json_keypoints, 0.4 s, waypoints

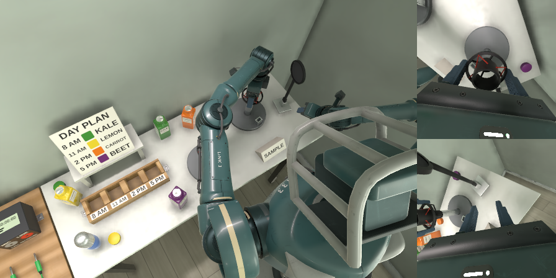R 422 -238 138, 58 -2 -82, -49 -81 -33, 41. L 547 -63 145, -2 -1 -100, 86 -51 -1, 82. Base. Camera 3 292 1040, 41 -14 -90, -28 -96 2
{"right": {"points": [352.9, -235.6, 235.7, 437.0, -213.0, 147.6, 407.4, -262.5, 127.8]}, "left": {"points": [549.3, -62.0, 264.6, 591.3, -89.0, 144.1, 503.6, -36.8, 145.1]}, "base": [0.0, 0.0, 0.000]}

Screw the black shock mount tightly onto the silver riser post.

{"right": {"points": [353.3, -235.6, 235.7, 437.4, -213.0, 147.6, 407.7, -262.5, 127.7]}, "left": {"points": [551.1, -63.1, 261.5, 556.3, -112.8, 141.7, 542.1, -14.9, 141.3]}}
